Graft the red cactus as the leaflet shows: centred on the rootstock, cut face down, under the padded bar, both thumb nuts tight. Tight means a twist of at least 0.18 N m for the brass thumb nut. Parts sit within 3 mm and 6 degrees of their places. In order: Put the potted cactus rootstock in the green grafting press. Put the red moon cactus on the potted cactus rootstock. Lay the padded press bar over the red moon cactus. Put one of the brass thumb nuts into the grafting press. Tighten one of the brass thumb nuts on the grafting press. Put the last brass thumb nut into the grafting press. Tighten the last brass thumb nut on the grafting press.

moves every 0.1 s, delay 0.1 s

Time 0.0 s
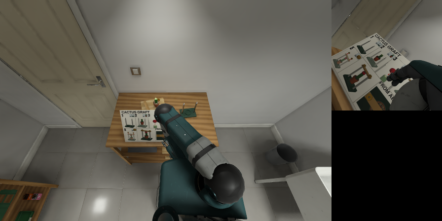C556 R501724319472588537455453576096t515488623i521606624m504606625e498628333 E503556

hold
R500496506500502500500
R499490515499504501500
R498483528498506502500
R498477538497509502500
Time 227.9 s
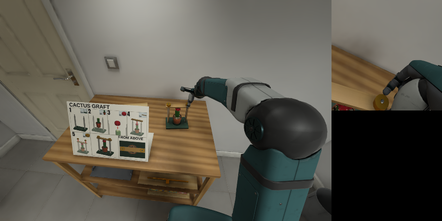C543 R532623400477597503525503597020t514523624i515572626m506544572e546541286 E514543

R496499501498469479500
R495500500500465476500m500500501
R495500499503464476500
R496500498506467478500
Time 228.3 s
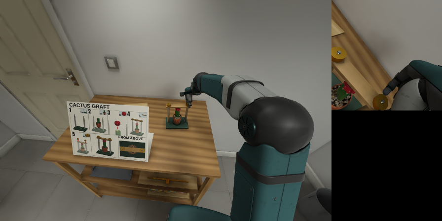C543 R532623400503600498488503599019t515523624i515571626m506544574e545542289 E514543

R497500498507472481500
R498501498506481487500
R499500500503491494500
R500500500
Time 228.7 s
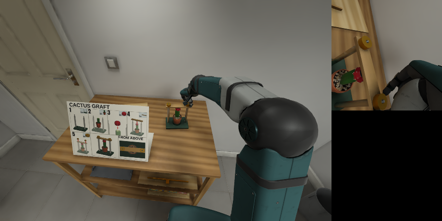C543 R532623400529595513450503586019t515523624i515571626m506544574e544541287 E514543

hold
hold
Rt500505500i500494500
hold
Rt500505500i500493500
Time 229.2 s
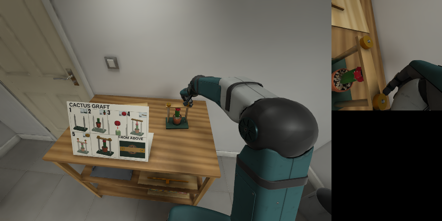C543 R532623400529595514449503586018t515524624i515570626m506544574e544541287 E514543

Rt500504500i500493500
Rt500501500i500497499
Rt500506498i501491497m500500499
Rt501513496i502486495m500500497
Rt502517495i503482494
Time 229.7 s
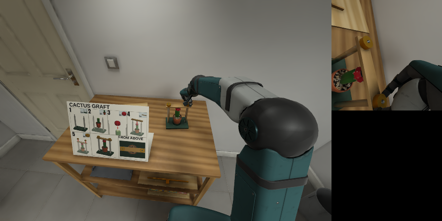C543 R532623400529595514449503586011t515528624i515564626m506544574e544541287 E514543

R501499500499502502500m500500497
R501499500497507505500m500500497
R502499500496513509500m500500497
R503499501495518512500m500500497
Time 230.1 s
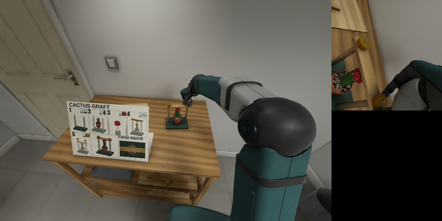C543 R532623400527596511453503588010t514529624i516564625m506544570e544542287 E514543

R503499501495522514500
R504499500495524516500m500500497
R503499500497525516500t506517495m500500497
R503499499498525517500
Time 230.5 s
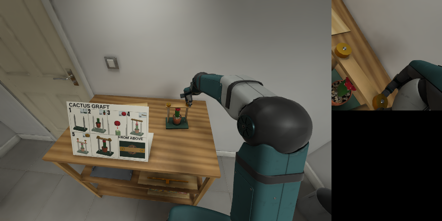C543 R532623400509600499479503598010t511529624i516563625m506544567e544542289 E514543

R503499499500525516500t509516496m500500497
R503499498501524516500
R503499498502521514500t513516496m500501498
R502500498502516512500
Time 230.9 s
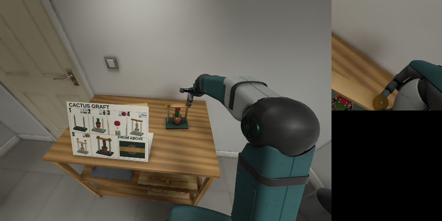C543 R532623400483598500517503599009t508530623i516563625m506544563e545542288 E514543

R502500499502511508500
hold
hold
hold
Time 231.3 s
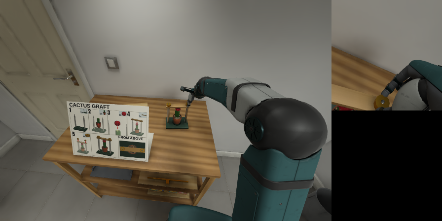C543 R532623400474596505529503596010t512529624i516563625m506545563e546541286 E514543

Rt505508498i500492498
Rt499500500i500499500
Rt500498500i500502500
Rt500496500i500504500
Rt502494500i500506500m500499503
Rt503495500i499506499m500499507
Rt503497500i499503499m500498507
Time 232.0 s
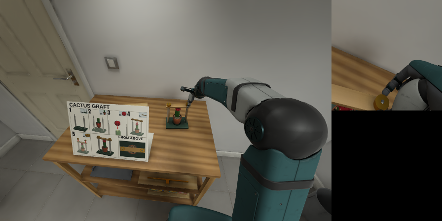C543 R532623400474596505529503596018t512524624i516569626m506544564e546541286 E514543

Ri499501500m500499507
R500499500499495497500m500500505
R498499501498487490500m500500502
R496499501498477484500m500501502
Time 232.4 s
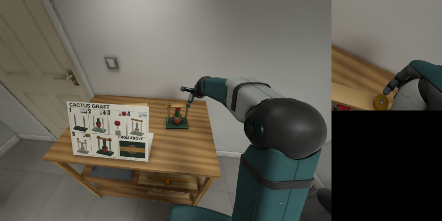C543 R533622400477597503525503597020t514522624i515572625m506543573e546541286 E514543

R495499501498469479500
R495499500501465476500
R495500499504463476500
R496500498505467478500
